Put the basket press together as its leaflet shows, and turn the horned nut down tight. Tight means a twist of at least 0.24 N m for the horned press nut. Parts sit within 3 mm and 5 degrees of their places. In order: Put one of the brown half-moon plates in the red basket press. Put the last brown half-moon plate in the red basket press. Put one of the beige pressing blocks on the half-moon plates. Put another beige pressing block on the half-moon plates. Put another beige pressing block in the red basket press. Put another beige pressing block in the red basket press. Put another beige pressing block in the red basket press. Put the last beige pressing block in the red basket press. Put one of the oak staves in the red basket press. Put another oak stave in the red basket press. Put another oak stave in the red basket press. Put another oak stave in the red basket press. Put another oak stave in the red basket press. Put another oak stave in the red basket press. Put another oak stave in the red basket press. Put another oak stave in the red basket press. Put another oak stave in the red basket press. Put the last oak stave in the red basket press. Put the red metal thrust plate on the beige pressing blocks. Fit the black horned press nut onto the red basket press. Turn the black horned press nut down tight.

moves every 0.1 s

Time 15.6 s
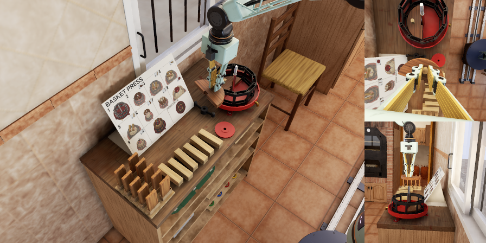C551 R535733491499600500565500424016e609586426

R539479528500533499500
R539481528501533499500
R538482528500533499500
R538483528500533498500
R538486528500533498500
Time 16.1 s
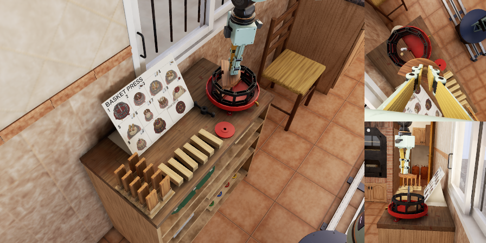C551 R555724506499600500509500400016e623579430

R538490527500533499500
R538499527500532499500
R536510526501530499500
R529527522501526499500
R523539516501520499500
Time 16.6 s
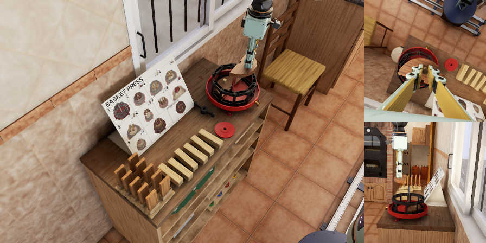C551 R573729518499600499457499410016e632579438

R513548510501512499500
R506549505501505499500
R501539501
R500526499501500500500
R500512499
